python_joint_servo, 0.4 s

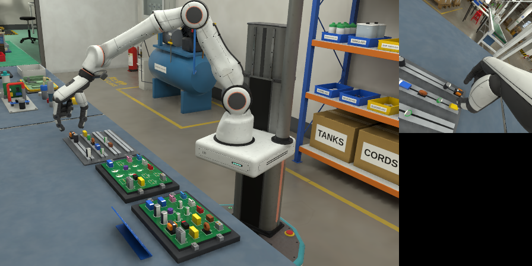R joints 53 23 97 26 39 -68, 518 -465 69, 0 1 -100, 93 -36 -1, 31, tips 22 30 177, 22 102 178, 9 62 106, -14 57 94, -30 56 84. Torso joints 360. Base. Camera 1356 882 605, -72 -60 -35, -64 76 3
arm.servo_j([0.931, 0.393, 1.699, 0.450, 0.679, -1.178])
arm.gripper.move(0.031)
arm.move_thumb(0.022, 0.030, 0.177)
arm.move_index(0.022, 0.102, 0.178)
arm.move_middle(0.009, 0.062, 0.106)
arm.move_ring(-0.014, 0.057, 0.094)
arm.move_little(-0.030, 0.056, 0.084)
torso.move(0.360)
base.move(0.000, 0.000, 0.000)

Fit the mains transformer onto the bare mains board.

arm.servo_j([0.931, 0.394, 1.707, 0.459, 0.665, -1.182])
arm.gripper.move(0.030)
arm.move_index(0.021, 0.103, 0.178)
arm.move_middle(0.009, 0.061, 0.105)
arm.move_little(-0.030, 0.055, 0.084)
